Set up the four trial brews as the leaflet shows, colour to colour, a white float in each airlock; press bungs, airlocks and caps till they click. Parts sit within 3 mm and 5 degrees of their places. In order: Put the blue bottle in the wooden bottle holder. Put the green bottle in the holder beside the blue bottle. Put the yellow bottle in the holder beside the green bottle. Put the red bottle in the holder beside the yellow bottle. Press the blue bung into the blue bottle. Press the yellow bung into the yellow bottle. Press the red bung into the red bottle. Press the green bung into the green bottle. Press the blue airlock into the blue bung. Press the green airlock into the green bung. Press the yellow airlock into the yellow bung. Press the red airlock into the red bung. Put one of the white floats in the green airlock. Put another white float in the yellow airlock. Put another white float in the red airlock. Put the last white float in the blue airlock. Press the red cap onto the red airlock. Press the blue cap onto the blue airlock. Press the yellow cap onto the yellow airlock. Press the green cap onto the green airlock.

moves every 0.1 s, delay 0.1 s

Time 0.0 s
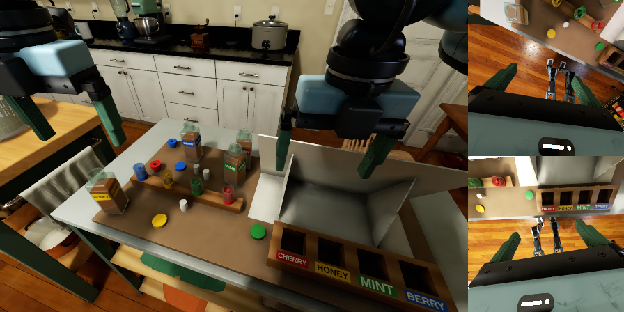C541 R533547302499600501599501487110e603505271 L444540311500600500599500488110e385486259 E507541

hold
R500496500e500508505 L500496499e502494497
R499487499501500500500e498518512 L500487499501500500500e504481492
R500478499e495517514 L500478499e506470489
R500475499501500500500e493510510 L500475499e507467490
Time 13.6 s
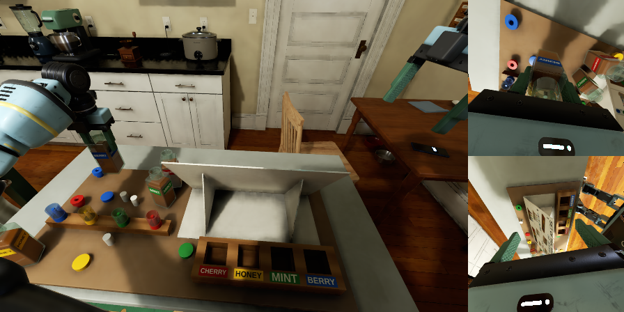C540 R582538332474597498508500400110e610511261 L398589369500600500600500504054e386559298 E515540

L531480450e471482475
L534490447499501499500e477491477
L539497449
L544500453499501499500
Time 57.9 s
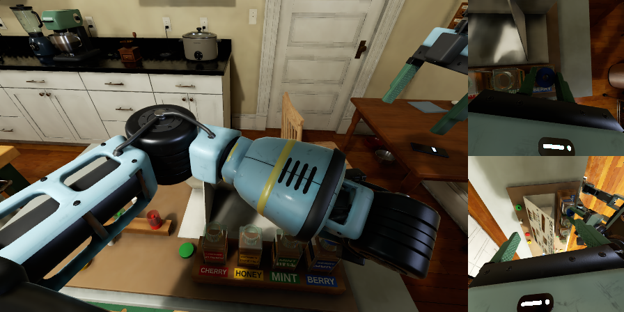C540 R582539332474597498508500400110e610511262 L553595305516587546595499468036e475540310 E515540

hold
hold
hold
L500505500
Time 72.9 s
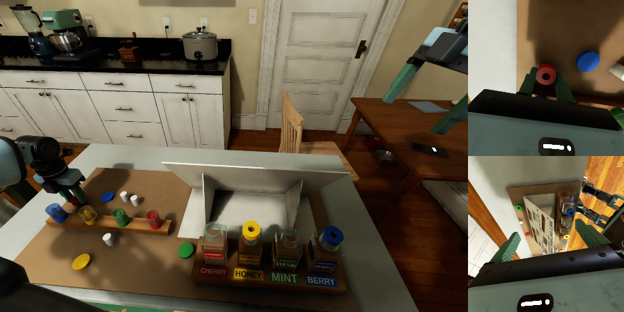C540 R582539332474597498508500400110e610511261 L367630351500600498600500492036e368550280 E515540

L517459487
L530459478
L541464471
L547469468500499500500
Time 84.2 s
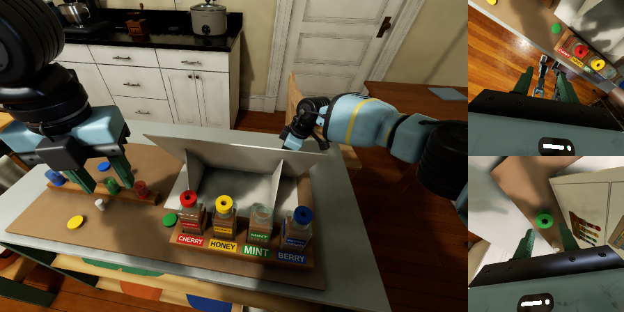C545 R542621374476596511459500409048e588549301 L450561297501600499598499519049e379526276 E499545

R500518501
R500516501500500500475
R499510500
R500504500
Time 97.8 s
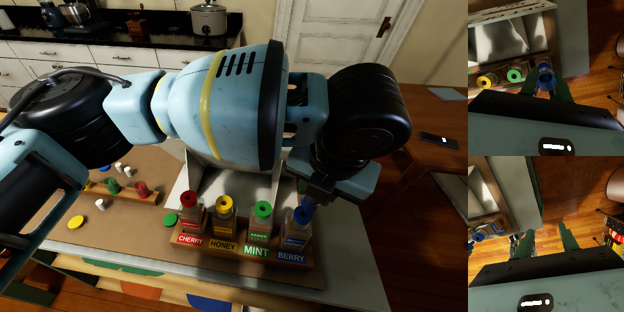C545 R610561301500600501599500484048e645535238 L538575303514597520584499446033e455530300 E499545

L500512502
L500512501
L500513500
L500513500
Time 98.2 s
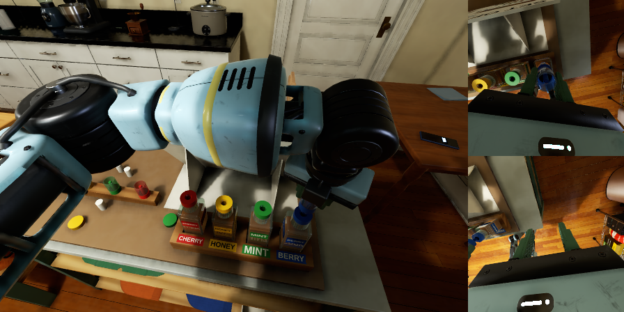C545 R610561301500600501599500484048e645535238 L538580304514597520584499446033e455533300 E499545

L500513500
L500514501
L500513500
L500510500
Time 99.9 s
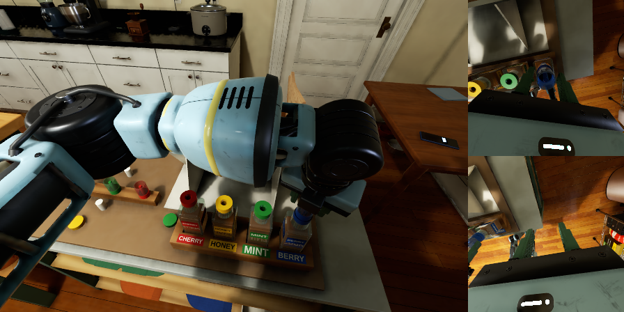C545 R610561301500600501599500484048e645534238 L538584304514597520584499446045e454534300 E499545

L496471500500500500509
L482478503499499501500
L466487506498497501500
L451498509497496501500
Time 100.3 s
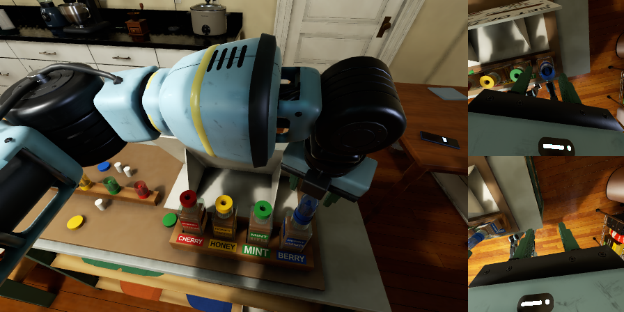C545 R610560300500600501599501484048e645534238 L534573304514597520584499446054e451529300 E499545

L442504510497495501500
L438507511497495502500e443506499
L438508510496495502500e443505494
L439509510496495502500e444507490
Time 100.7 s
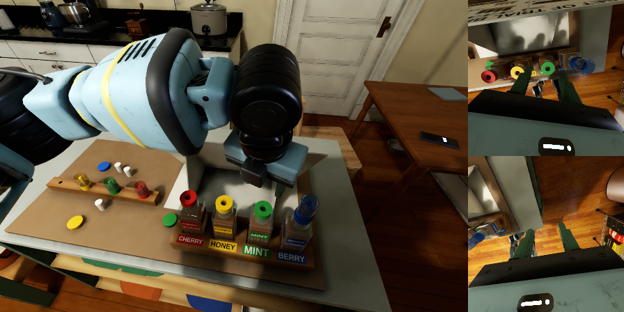C545 R610560300500600501599501484048e646534238 L511574308511598517588498452054e429531301 E499545

L439510511497495502500e446508486
L439511513497494502500
L440511514497494502500
L441513515496495502500
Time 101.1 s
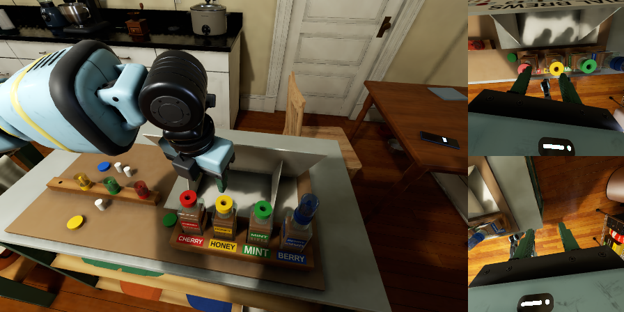C545 R610560300500600501599501484048e645534238 L484578312508599513591498460054e405534295 E499545

L441514516496495502500
L442515518497495502500
L444517519497495502500e468506475
L445519521497495501500e473505476
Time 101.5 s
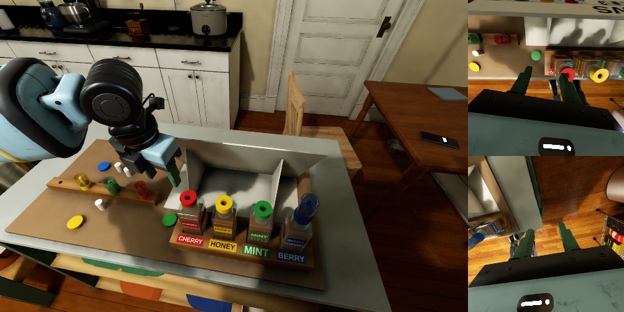C545 R610560300500600501599501484048e646534238 L458584319505600509594498467054e386539284 E499545

L446520522497495501500
L447522523497495501500
L448524525497495501500
L449524525497494502500
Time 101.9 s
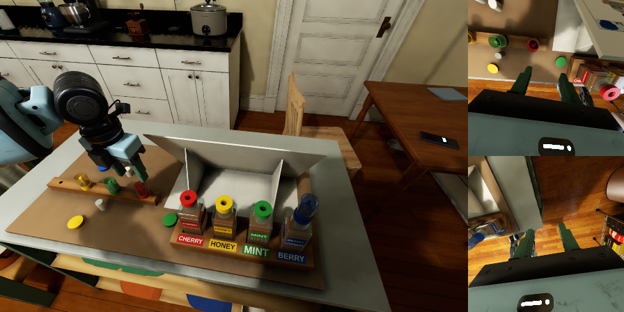C545 R610561301500600501599501484048e646534238 L434593328503600504597498474054e376543275 E499545

L450524524497494502500
L455523522497495501500e499504499
L461521520498496501500
L474516514
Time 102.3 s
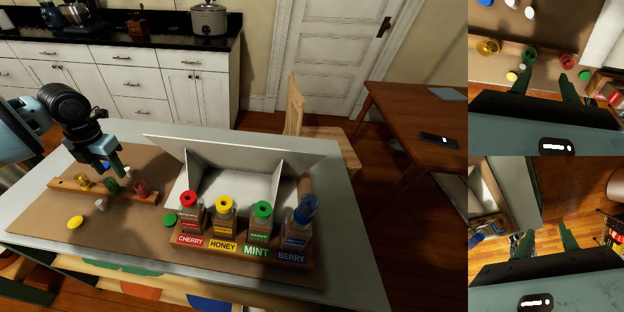C545 R610560300500600501599500484048e646534238 L412604338502600499598498482054e374546272 E499545

L486512508
L495507503
hold
hold
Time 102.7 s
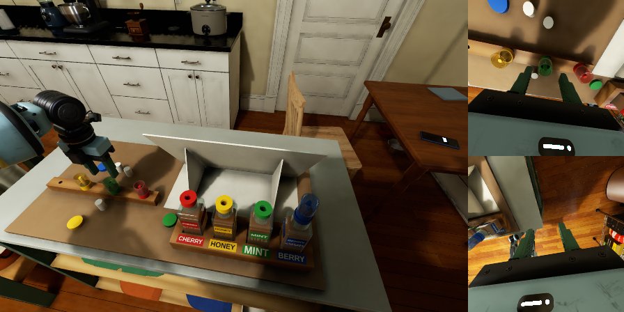C545 R610560300500600501599500484048e645534238 L404609342501600498599499484054e375548273 E499545

hold
L499505499
L498513497
L499523497
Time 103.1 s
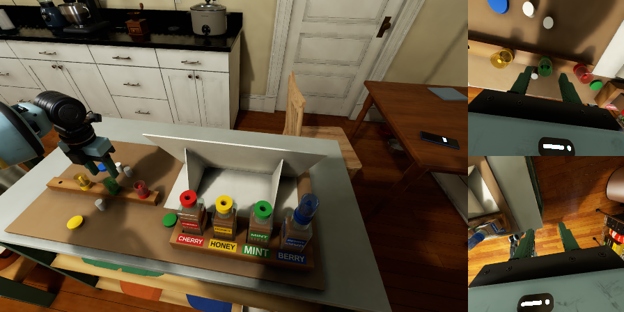C545 R610560300500600501599501484048e645534238 L404610342501600498599499484054e375548273 E499545

L499529498
L500526499
L500518500500500500465
L501509500
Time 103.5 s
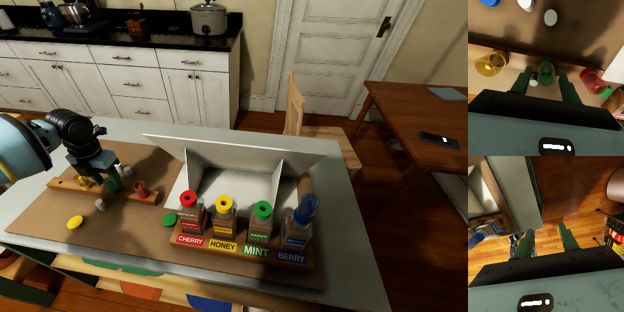C545 R610560300500600501599500484048e646534238 L404621341501600498599499484054e375553272 E499545

L501504500
hold
hold
L500493500
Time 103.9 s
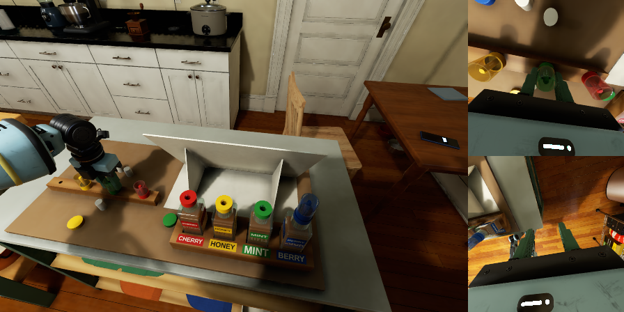C545 R610560300500600501599500484048e645534238 L404623341500600498599499484033e376554273 E499545

L500483500
L500470500e497485499
L503462498
L516460492
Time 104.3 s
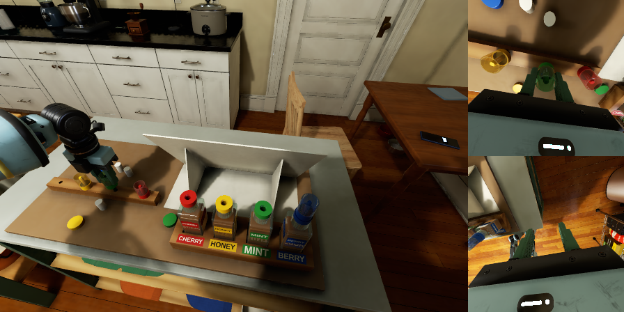C545 R610560301500600501599500484048e646535238 L404614341501600499599499484033e375551272 E499545

L531464484
L543467478500499500500
L550470474
L553471472e509488511
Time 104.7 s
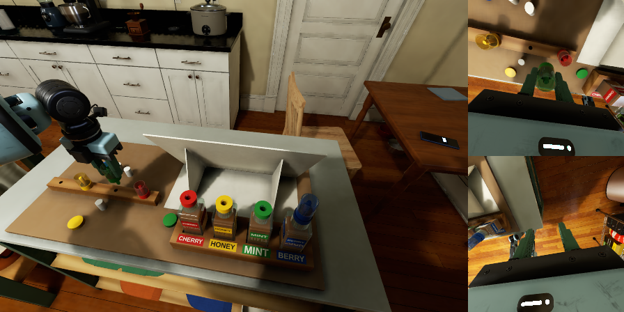C545 R610561301500600501599500484048e645534238 L419598334501600499599499485033e374545272 E499545

L553472472e513486515
L555473473499499500500e518488519
L556474474e523489522
L557475476e528487524
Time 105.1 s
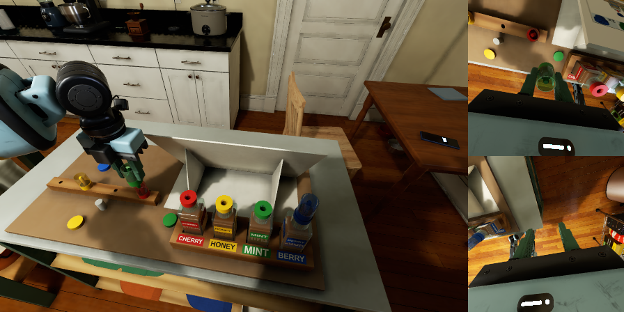C545 R610560300500600501599500484048e646535238 L442586322500600499599500486033e379540278 E499545

L558478478
L559480480
L561482482500499500500
L563484484e550484524
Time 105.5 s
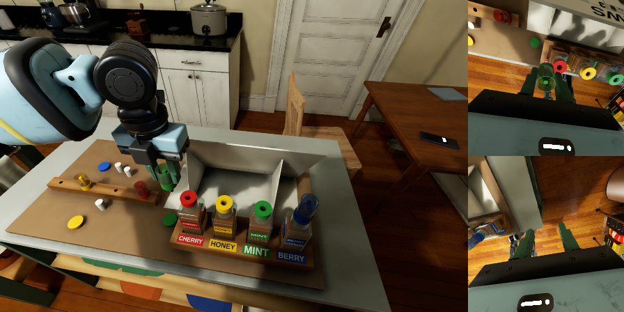C545 R610561301500600501599500484048e646534238 L468577313500600498599499486033e394535289 E499545

L563487486
L564490489
L565494491
L560500492501499499500
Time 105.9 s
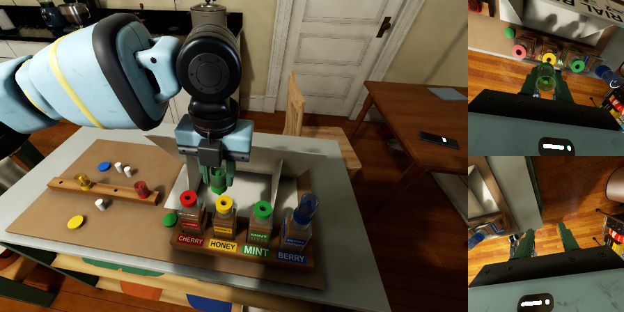C545 R610561301500600501599500484048e645534238 L496571308500600497599500487033e418529299 E499545

L552506493
L534511496
L516513499
L504509500
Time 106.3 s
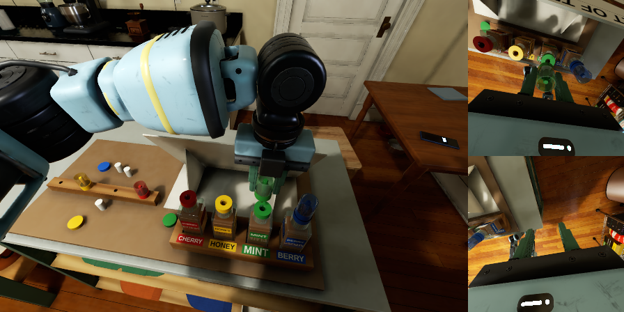C545 R610561301500600501599500484048e645534238 L515574305500600498599500487033e439529301 E499545

L500503500
hold
hold
L501505500499500500500
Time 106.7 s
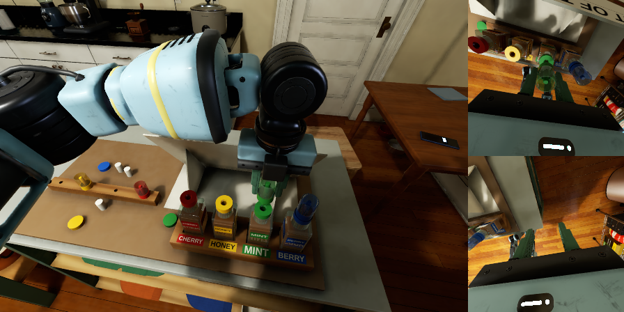C545 R610561301500600501599500484048e645534238 L516576305501600498599499487033e440530302 E499545

L501509501
L500512501e499502500
L500512500e498502500
L500512500
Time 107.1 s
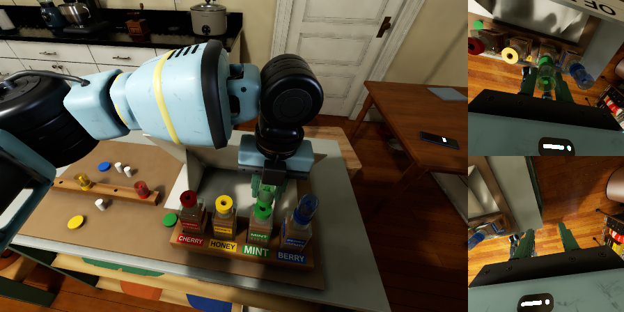C545 R610561301500600501599501484048e645535238 L516580306501600497599499487033e440532302 E499545

L500514500
L500513500500500499500
L500513500
L500512500
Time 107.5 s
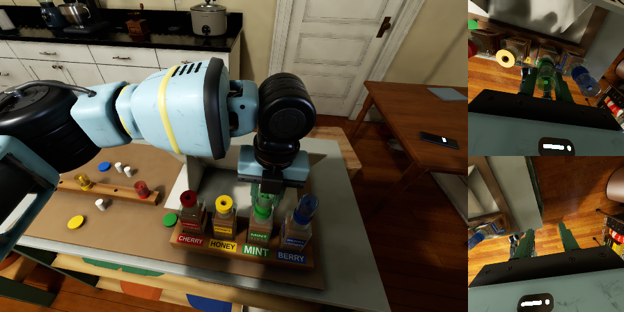C545 R610561301500600501599500484048e645535238 L516585306501600497599498488033e440535302 E499545

L500510500
L500510501
hold
hold
hold
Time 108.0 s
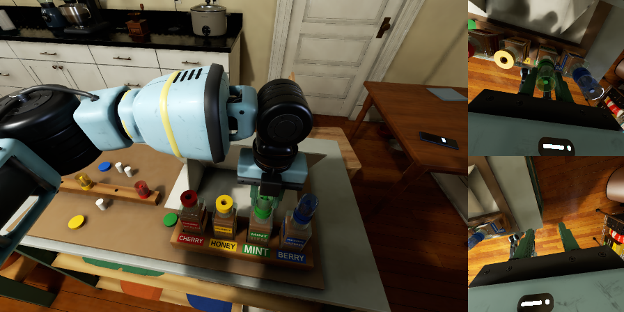C545 R610561301500600501599500484048e646535238 L516587306501600497599498487033e440536302 E499545

L500505501
L500501501500500500512
L500499501
L500497500
L500496499
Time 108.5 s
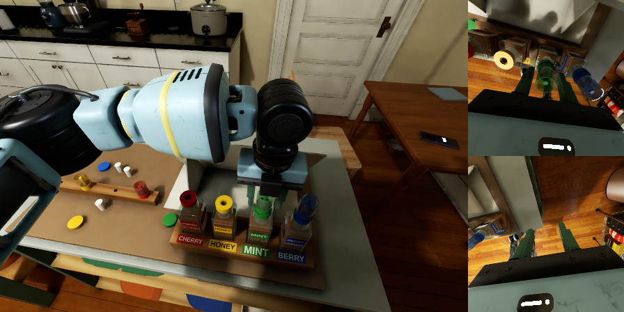C545 R610561301500600501599500484048e645534238 L516587306501600497599498487045e439536302 E499545

L500496499
L500491500
L500485501
L499476501
